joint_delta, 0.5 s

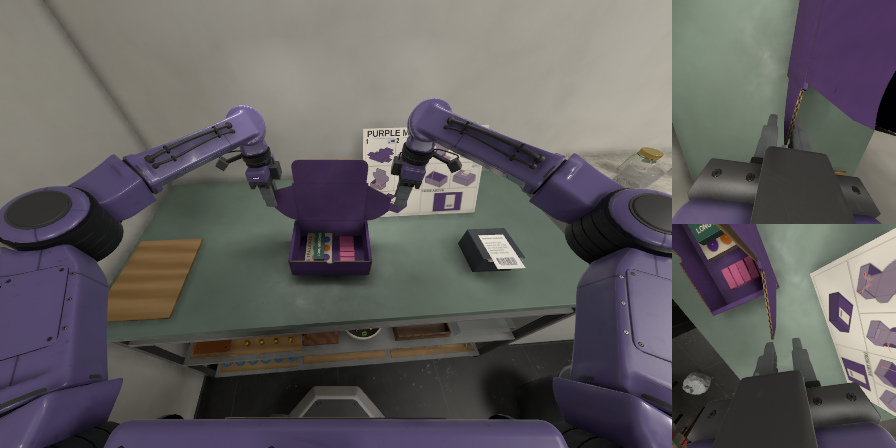R joints 107 34 79 75 -38 -110 -3, 590 -177 1039, 0 6 -100, 98 -19 -2, 25. L joints 106 30 75 68 -37 -107 -22, 610 184 1016, -3 -6 -100, -100 2 3, 20. Torso joints 742. Base. Head 0 49. Camera 129 0 1455, 66 0 -75, 0 -100 0

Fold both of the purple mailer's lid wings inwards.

R475442474482467571559475 L489489497506483529500480 B500500500
